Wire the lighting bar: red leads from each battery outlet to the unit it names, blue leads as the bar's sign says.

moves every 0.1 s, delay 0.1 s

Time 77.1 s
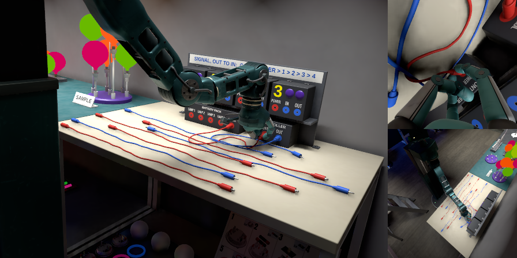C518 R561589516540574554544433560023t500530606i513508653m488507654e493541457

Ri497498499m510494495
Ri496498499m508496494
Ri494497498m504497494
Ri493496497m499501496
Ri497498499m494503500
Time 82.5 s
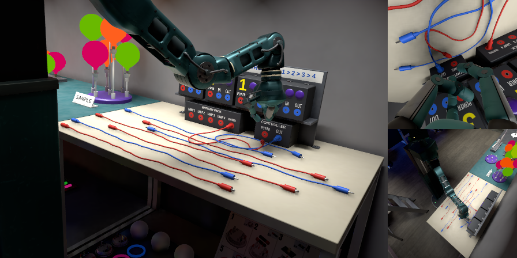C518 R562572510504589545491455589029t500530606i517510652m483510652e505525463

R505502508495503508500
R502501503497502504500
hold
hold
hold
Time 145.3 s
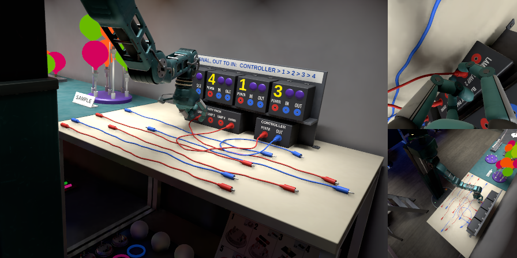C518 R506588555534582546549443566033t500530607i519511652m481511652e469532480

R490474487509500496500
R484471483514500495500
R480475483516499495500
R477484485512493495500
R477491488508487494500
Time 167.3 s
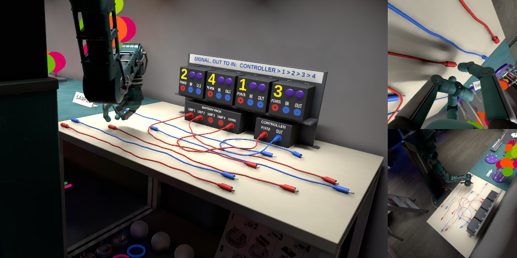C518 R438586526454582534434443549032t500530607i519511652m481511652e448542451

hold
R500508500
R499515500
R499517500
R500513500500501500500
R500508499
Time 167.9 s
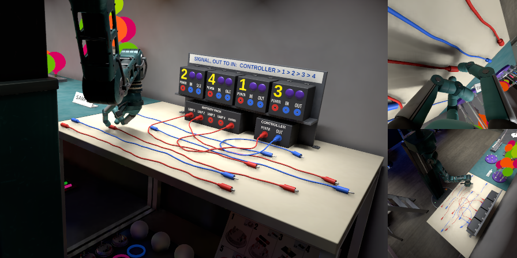C518 R437592526454582534434443549032t500530607i519511652m481511652e448542450

hold
hold
hold
Ri492495500m508495500
Ri477487487m523487487
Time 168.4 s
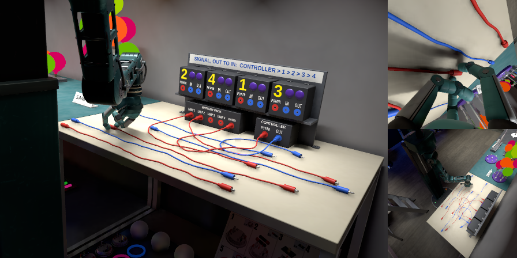C518 R437593526454582535435443549030t500530607i518510653m483510653e447542449

Ri476486486m524486486
Ri477487483m523487483
Ri477487483m523487483
hold
hold
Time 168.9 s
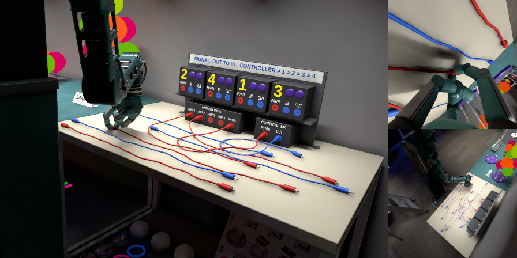C518 R437593526454582535435443549021t500530607i511507650m489507650e447542449

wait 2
R502485501502500500500
R505471502504500500500
R512471506505505500500
R519479509505511500500
R524487511504515500500
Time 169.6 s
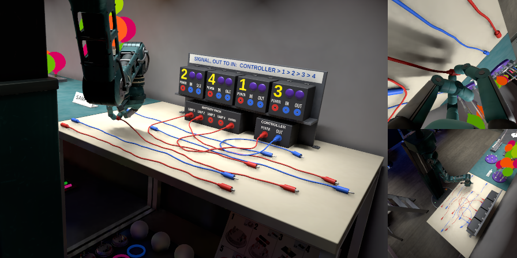C518 R442582528458580543438440550021t500530607i511507650m489507650e449542449

R526493512502517500500
R527496513501518501500
R526497513501518501500
R526497513500518501500
R526497512500518501500
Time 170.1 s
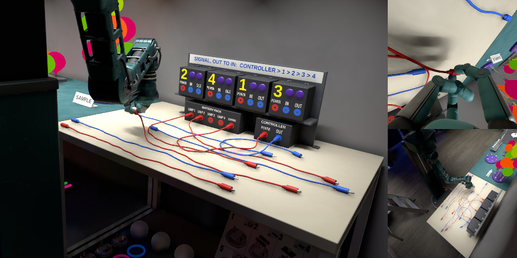C518 R457579535473578556458438566021t500530607i511507650m489507650e452541452

R526498511500518501500
R526498510500518501500
R526498509500518501500
R527498508500518501500
R527498506500518501500
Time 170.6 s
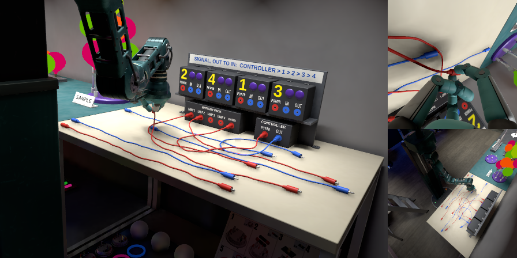C518 R472578540491578562483437576021t500530607i511507650m489507650e456539456

R526498504500518501500
R526499503500518501500
R526499502500518501500
R525499501500518501500
R526499500499518501500
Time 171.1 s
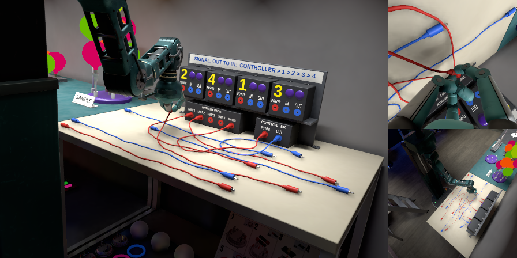C518 R486578541511578562511437577021t500530607i511507650m489507650e459537459

R527499499499518501500
R528499498499518501500
R527500499499518501500
R527502500498518502500
R525505504497517502500
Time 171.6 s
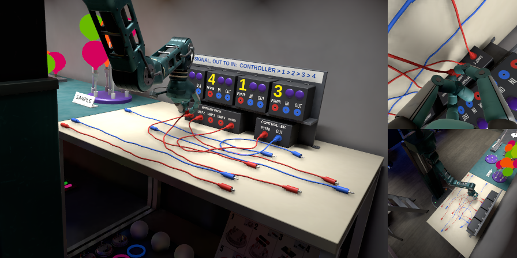C518 R501578540528580554537439570021t500530607i511507650m489507650e464534463

R524509507496515502500
R523515512497509501500
R522519516498503501500
R516518514
R510513510
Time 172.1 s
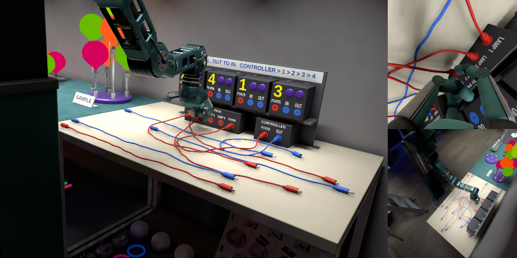C518 R513586546533583545549444567021t500530607i511507650m489507650e472525473

R504507505
hold
R499500500
hold
hold
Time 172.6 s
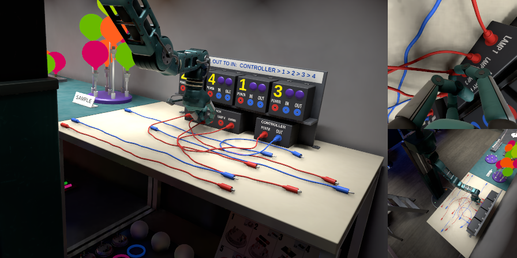C518 R514588548533583546548444567021t500530607i511507650m489507650e473523475

R502500503499500501500
R504498505499501501500
R505497506
R503499504
R503499504
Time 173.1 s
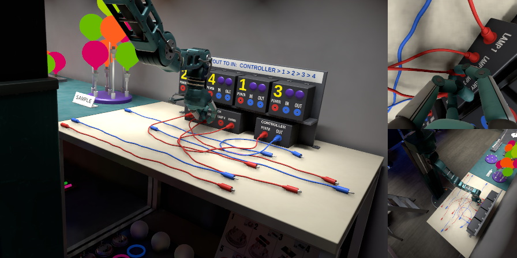C518 R516587550533583545550445567021t500530607i511507650m489507650e475519478

R502500503
R502500503
R503500504
hold
R502499503500500500500
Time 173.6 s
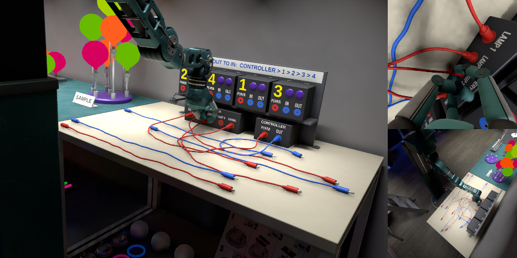C518 R517587551533583544550445567021t500530607i511507650m489507650e476517480

hold
hold
R503500504
R504500506
R505499507
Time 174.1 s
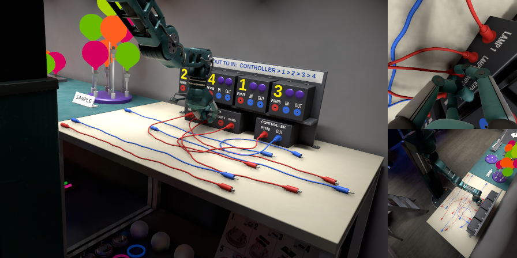C518 R517588551532584544550446567021t500530607i511507650m489507650e477515481

R506499508
R506499509
hold
hold
hold
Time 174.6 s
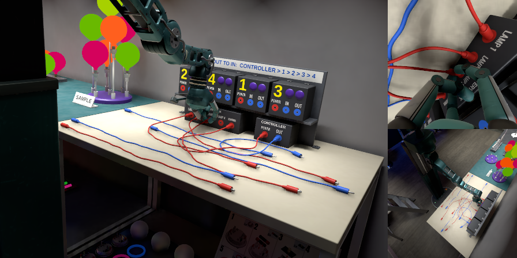C518 R517588551532584543550446568021t500530607i511507650m489506650e478513483

hold
hold
R504498506
R503498504
hold
hold
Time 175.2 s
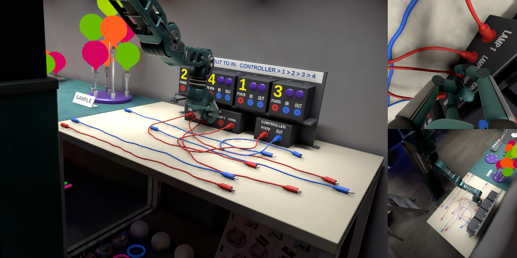C518 R517588551532584544550446568021t500530607i511507650m489506650e477514482

hold
Ri510506499m490506499
Ri512507498m488507498
Ri512507498m488507498
R500501500i507504502m493504502
Ri499499503m501499503
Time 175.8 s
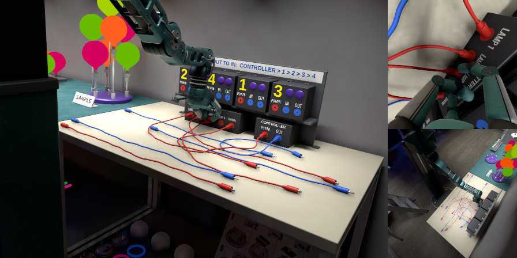C518 R518587553533584544550445567037t500530607i522513648m478512648e478514482

Ri495497504m504497504
hold
Rm504498501
hold
hold
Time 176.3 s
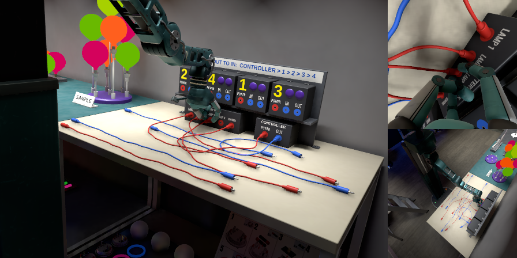C518 R518587552533583544550445567031t500530607i518510652m482510652e477514482

hold
R496502494
R491503488501500499500
R491504487502499499500
R494502491
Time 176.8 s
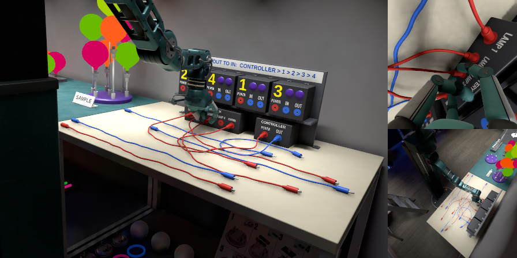C518 R515588549533583546549444567030t500530607i518510652m483510652e474521476

R497501496501500499500
hold
R500501500
hold
Ri491495501m509495501
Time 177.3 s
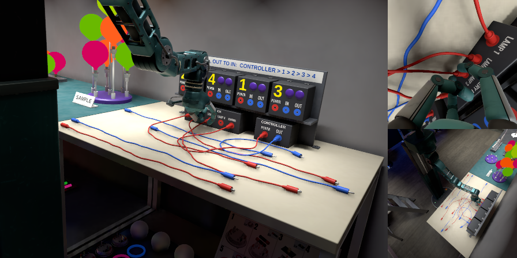C518 R515589548534582546548443566030t500530607i518510652m483510652e473523475

Ri477487486m523487486
Ri476486485m523487485
Ri479488484m521488484
Ri478487482m522487482
hold
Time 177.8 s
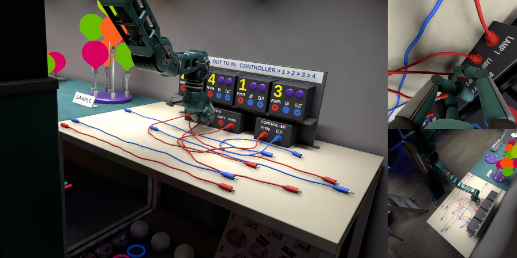C518 R515589548534582546548443566017t500530607i509505649m492505649e473523475

hold
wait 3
R501499502
R503499504
R504498505
R505497507
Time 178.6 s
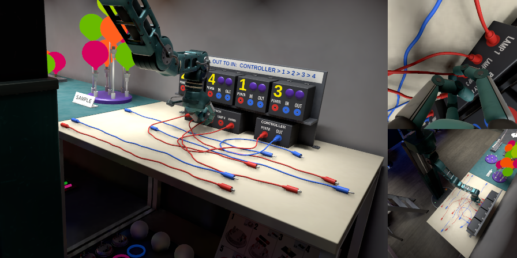C518 R515589548534582546548443566016t500530607i509505649m492505649e473522476

R506497509
R507496510
R508496512
R509496512
R509496512
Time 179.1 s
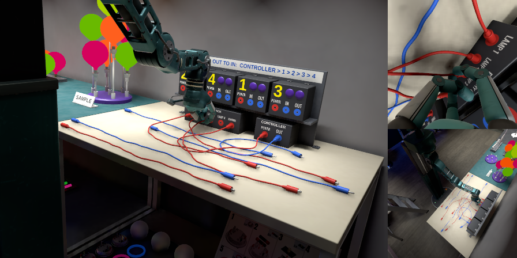C518 R515588548533583545549444567015t500530607i508505648m492504648e475520478

hold
hold
R507496510
R504498505
R501499501
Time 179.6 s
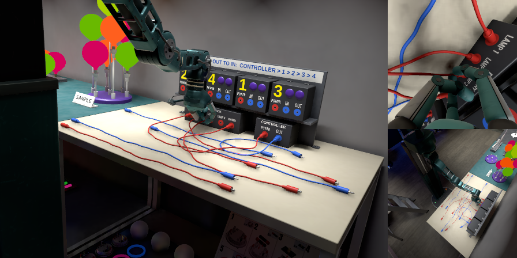C518 R515588549533583545549444567016t500530607i508505648m492504648e474520477

R500500500
hold
hold
Ri495497495m505497496
Ri512507498m488507498
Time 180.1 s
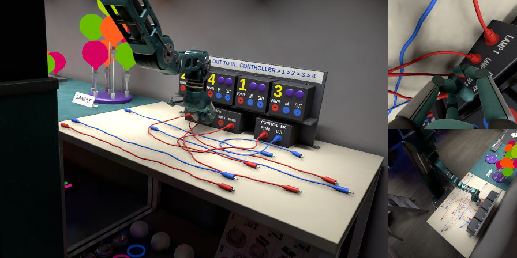C518 R515589549534582546548443566017t500530607i509505648m492505648e474522476

hold
Ri512507498m488507498
Ri508505502m490506503
Ri501501505m497502505
Ri497498505m502499505
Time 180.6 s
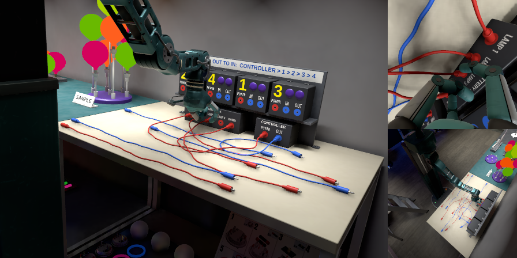C518 R515588549534582546548442566039t500530607i523513648m477513649e474522476

Ri496498504m504498503
hold
Rm502499501
hold
hold
R496485494
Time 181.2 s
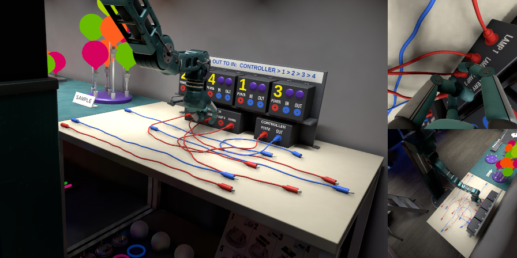C518 R515588549534582546548443566033t500530607i519511652m481511652e474522476

R490471487
R481468482504498498500
R474473481507495496500
R469483482507489496500
R469493485506485496500
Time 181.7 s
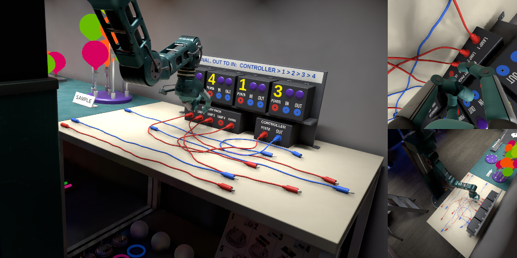C518 R505575541533577555540436565033t500530607i519511652m481511652e465534463

R472500489505482496500
R475502492504481496500
R474502493503481496500
R471501492503482496500
R467501491503482497500
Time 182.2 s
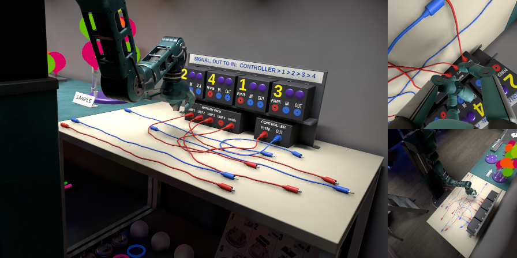C518 R489575537518570569513429569033t500530607i519511652m481511652e457541451

R463501491502482497500
R460501491502482497500
R458501491502481497500
R458501491502481497500
R459500492502481497500
